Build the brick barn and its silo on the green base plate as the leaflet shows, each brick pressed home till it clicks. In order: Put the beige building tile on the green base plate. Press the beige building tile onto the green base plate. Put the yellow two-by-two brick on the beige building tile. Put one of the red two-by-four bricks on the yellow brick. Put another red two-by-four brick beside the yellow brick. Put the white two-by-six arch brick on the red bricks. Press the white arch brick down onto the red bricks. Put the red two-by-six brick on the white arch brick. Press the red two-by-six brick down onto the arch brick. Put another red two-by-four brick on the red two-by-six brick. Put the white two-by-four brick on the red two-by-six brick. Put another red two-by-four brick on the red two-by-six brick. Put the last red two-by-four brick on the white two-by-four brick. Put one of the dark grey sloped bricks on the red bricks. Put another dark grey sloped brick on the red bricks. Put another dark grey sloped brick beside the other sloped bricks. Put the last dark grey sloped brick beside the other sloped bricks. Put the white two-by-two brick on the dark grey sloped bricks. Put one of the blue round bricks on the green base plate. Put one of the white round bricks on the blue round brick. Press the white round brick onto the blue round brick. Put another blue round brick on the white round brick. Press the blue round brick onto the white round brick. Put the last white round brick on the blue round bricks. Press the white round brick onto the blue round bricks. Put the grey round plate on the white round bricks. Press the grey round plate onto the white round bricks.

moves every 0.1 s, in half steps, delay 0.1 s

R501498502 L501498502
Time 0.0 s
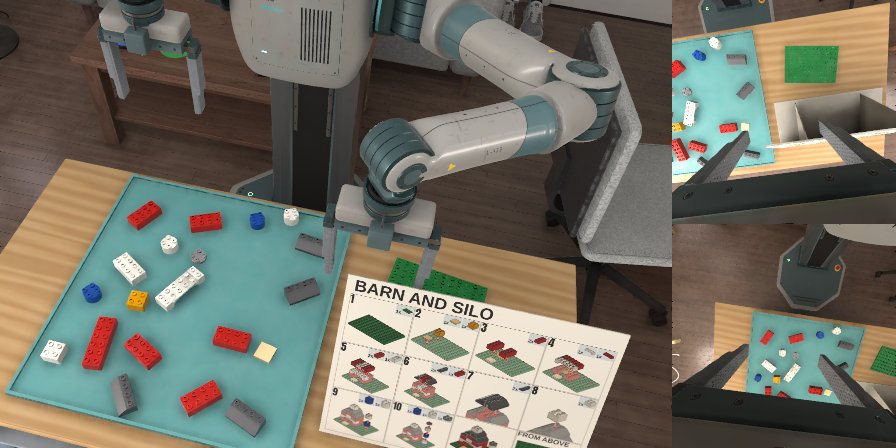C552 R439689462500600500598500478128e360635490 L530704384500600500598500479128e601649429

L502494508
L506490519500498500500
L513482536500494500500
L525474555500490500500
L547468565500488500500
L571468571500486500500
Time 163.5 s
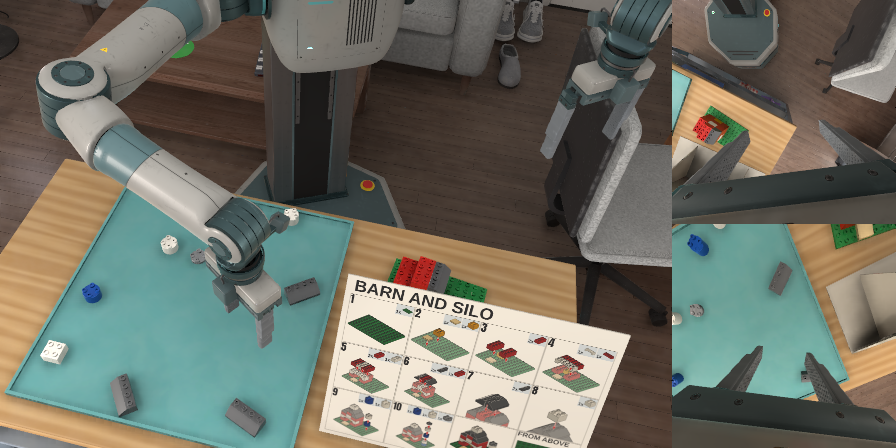C552 R481740378500600502571501429078e417665434 L625697454500600500592500540128e668648525

R503534373496474500500
R508544389496482500500
R509552420496488502500
R505556451
R504548477
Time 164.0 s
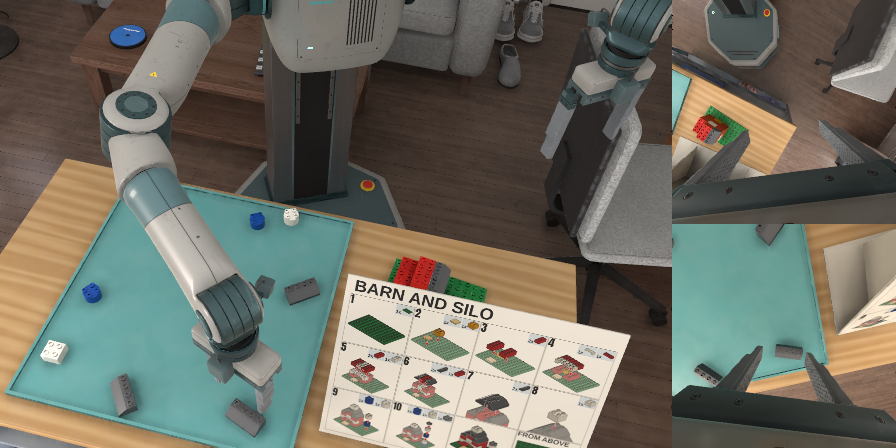C552 R481748353500600502582501443078e440672427 L625697454500600500592500540128e668648525

R502534492
R501518497
R500508500
hold
hold
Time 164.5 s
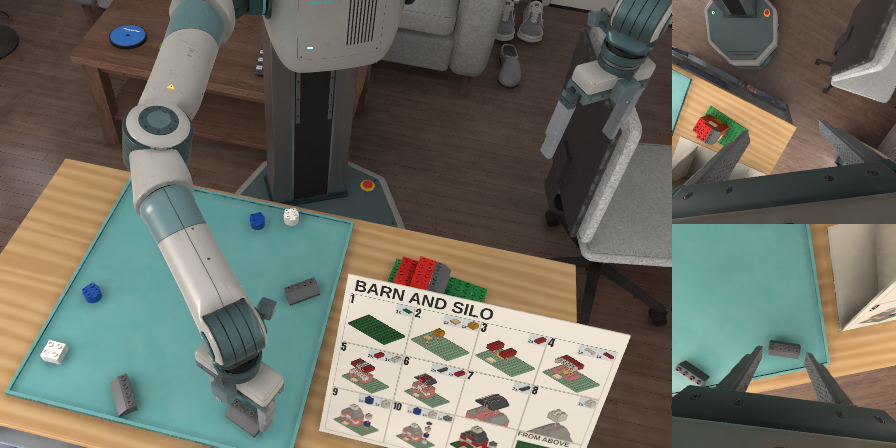C552 R481755350500600500583501444078e445676427 L625697454500600500592500540128e668648525

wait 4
R500498504
hold
hold
R497496504
hold
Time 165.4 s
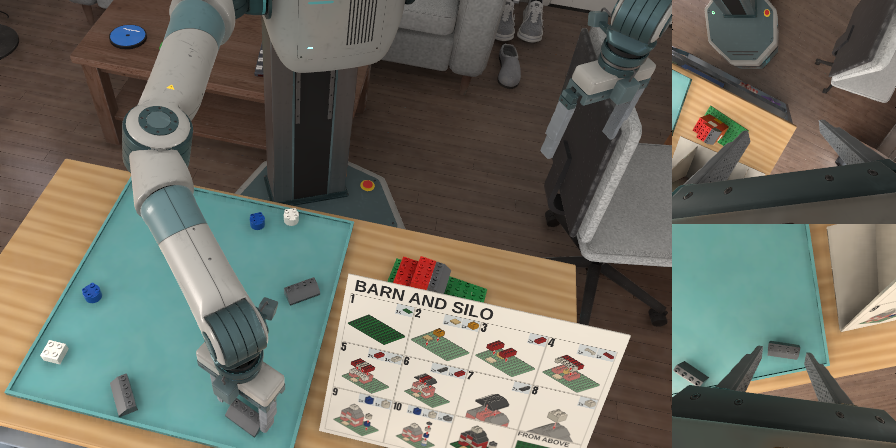C552 R482755350499600500583501444078e445677427 L625697454500600500592500540128e668648525

hold
hold
R499512503
R497526504499502498500
R497536504
R497536504
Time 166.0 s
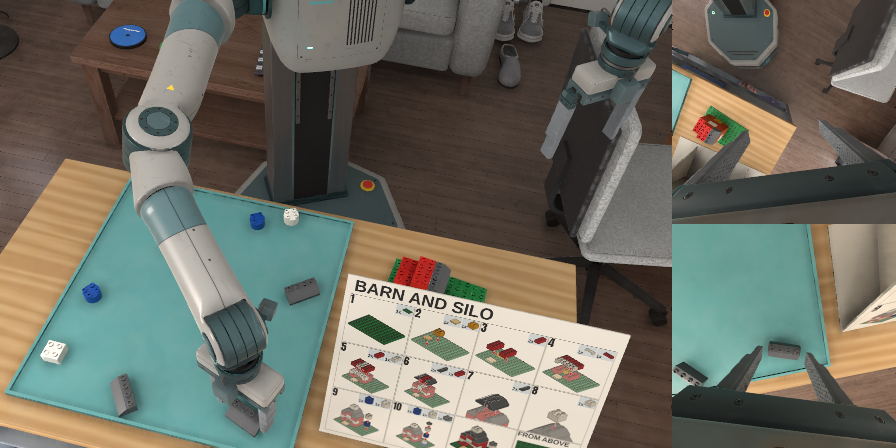C552 R482757350500600500583500444078e445677427 L625697454500600500592500540128e668648525

R499528503
R499520503
R499512503
hold
hold
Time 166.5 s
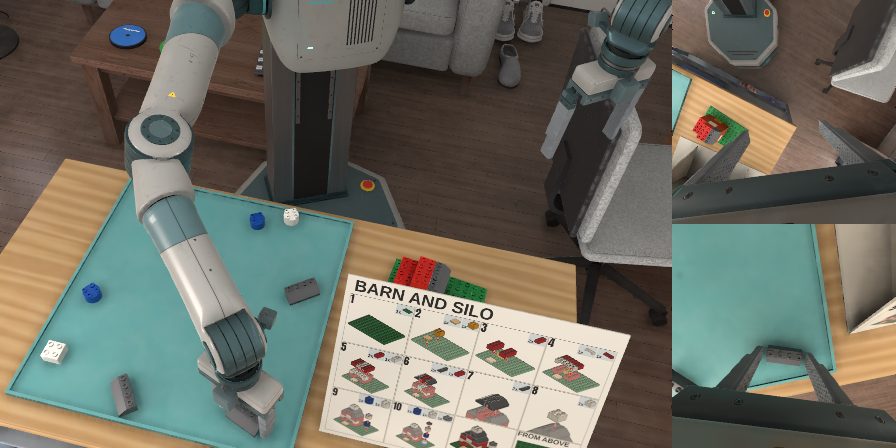C552 R481763350500600500583500444078e445681427 L625697454500600500592500540128e668648525

R499498503500500500460
R499496503500500500460
R499498503500500500460
R499498503500500500490
R499498503500500500490
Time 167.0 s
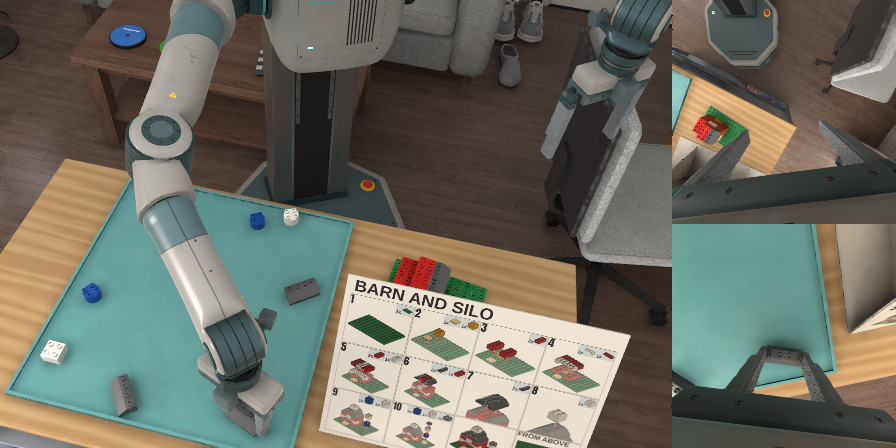C552 R482763350500600500583500444063e445681427 L625697454500600500592500540128e668648525

R499498503500500500490
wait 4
R497484504
R498470505
R495444521500502500500
R493426541500508500500
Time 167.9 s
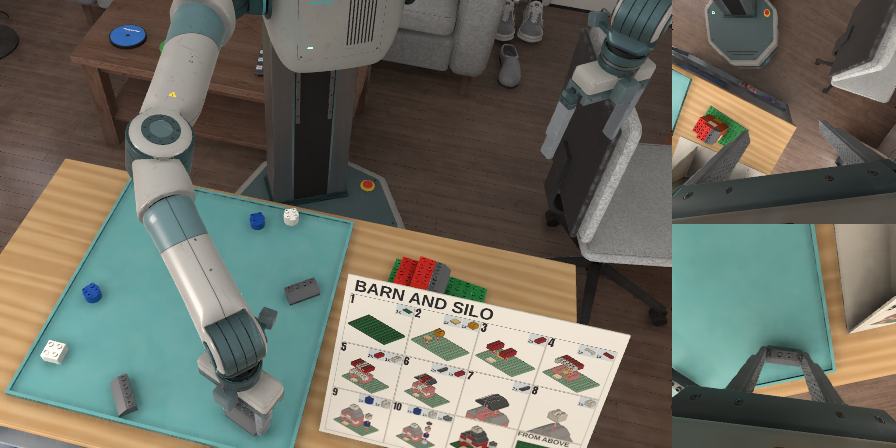C552 R482761350500600500583500444063e445680427 L625697454500600500592500540128e668648525

R488420570500516500500
R486428596502522499500
R487444619502532499500
R491456630502540499500e398460538
R498464638502544499500e409464538
